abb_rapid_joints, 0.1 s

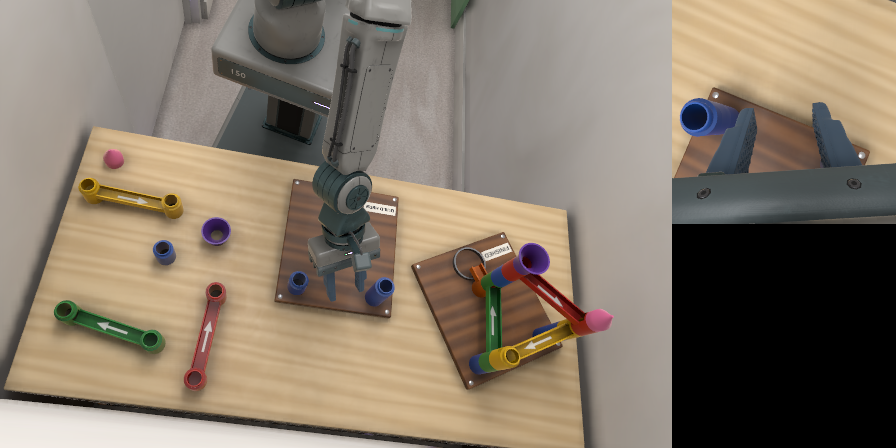R joints -42 32 -17 113 73 15 103, 556 290 912, 40 32 -86, 62 -78 -1, 44. Torso joints 512. Base. Camera 817 200 1769, -40 4 -92, -30 94 17
MoveAbsJ [-42.1,32.3,-17.4,113.5,72.6,14.6,103.2], vmax, fine, tool0;
g_MoveTo 43.7;
Set_torso [511.9];
Set_base [0.0,0.0,0.0];

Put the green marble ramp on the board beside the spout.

MoveAbsJ [-30.9,33.6,-13.6,111.8,73.0,20.8,89.2], vmax, fine, tool0;
Set_base [-0.1,0.0,0.0];
